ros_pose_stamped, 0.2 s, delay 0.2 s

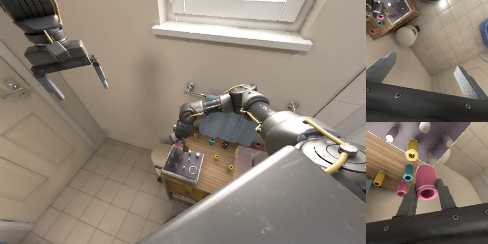R 532 -225 173, 34 1 -94, -2 100 0, 35. L 556 65 625, 0 0 -100, 0 100 0, 110. Base. Camera 118 -37 867, 58 -31 -76, -47 -88 0
right_pose: {position: {x: 0.5322, y: -0.2248, z: 0.1730}, orientation: {x: -0.011, y: 0.985, z: 0.001, w: 0.173}}
right_gripper: {position: 0.0346}
left_pose: {position: {x: 0.5563, y: 0.0649, z: 0.6254}, orientation: {x: 0.000, y: -1.000, z: 0.000, w: 0.000}}
left_gripper: {position: 0.1100}
base: {forward: 0.0000, left: 0.0000, turn_left: 0.000}

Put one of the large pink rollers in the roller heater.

right_pose: {position: {x: 0.5317, y: -0.2071, z: 0.1570}, orientation: {x: -0.031, y: 0.984, z: 0.005, w: 0.173}}
right_gripper: {position: 0.0000}
left_pose: {position: {x: 0.5564, y: 0.0644, z: 0.6254}, orientation: {x: 0.000, y: -1.000, z: 0.000, w: 0.000}}
base: {forward: -0.0001, left: 0.0000, turn_left: 0.000}
